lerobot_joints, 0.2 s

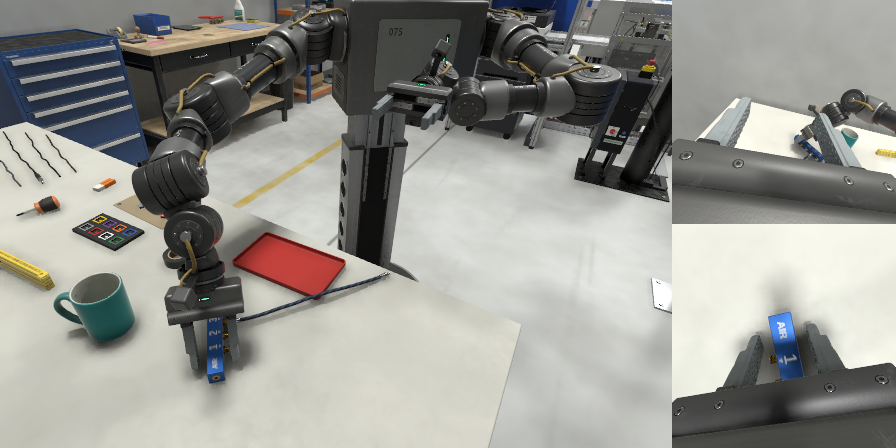R joints 65 49 -59 53 -63 -17 -100, 675 -528 27, 42 1 -91, 3 -100 0, 51. L joints 83 1 -99 116 30 -72 -117, 509 -186 346, 76 -65 -4, -65 -76 0, 75. Torso joints 774. Camera 1089 -442 560, -79 21 -57, 23 97 3
{"right_j1.pos": 64.6, "right_j2.pos": 48.6, "right_j3.pos": -59.4, "right_j4.pos": 53.1, "right_j5.pos": -62.5, "right_j6.pos": -16.9, "right_j7.pos": -100.4, "right_grip.pos": 47, "left_j1.pos": 83.0, "left_j2.pos": 1.1, "left_j3.pos": -98.9, "left_j4.pos": 115.6, "left_j5.pos": 30.4, "left_j6.pos": -72.5, "left_j7.pos": -117.1, "left_grip.pos": 68, "t1.pos": 774.4}

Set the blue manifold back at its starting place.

{"right_j1.pos": 64.4, "right_j2.pos": 53.8, "right_j3.pos": -56.9, "right_j4.pos": 65.2, "right_j5.pos": -68.3, "right_j6.pos": -19.1, "right_j7.pos": -92.7, "right_grip.pos": 54, "left_j1.pos": 83.2, "left_j2.pos": 1.0, "left_j3.pos": -99.0, "left_j4.pos": 115.7, "left_j5.pos": 30.6, "left_j6.pos": -72.6, "left_j7.pos": -117.2, "left_grip.pos": 68, "t1.pos": 774.5}
